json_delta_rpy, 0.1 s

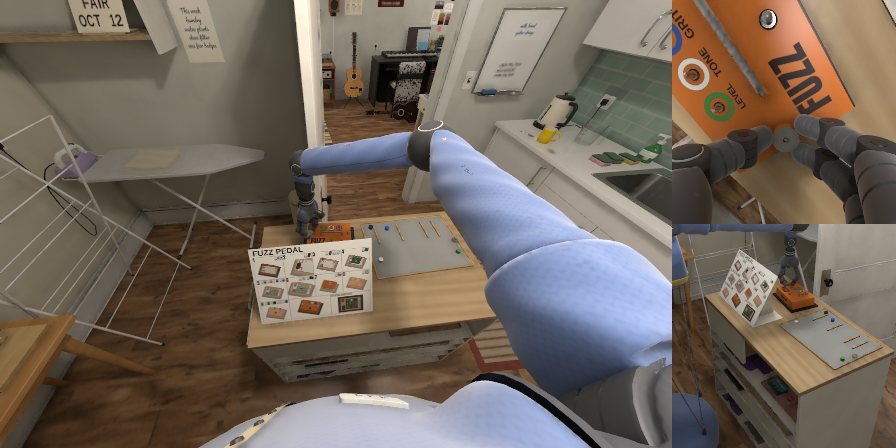R 840 16 81, 0 0 -100, -73 68 0, 18, tips 0 -22 175, 15 19 177, -15 19 177. Base. Camera 138 -14 867, 68 -9 -73, -13 -99 0

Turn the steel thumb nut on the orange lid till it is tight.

{"arm": {"position": {"x": 0.3, "y": 0.7, "z": 0.0}, "rotation": {"roll": -0.1, "pitch": 0.1, "yaw": 11.3}, "grip": 0.11}}
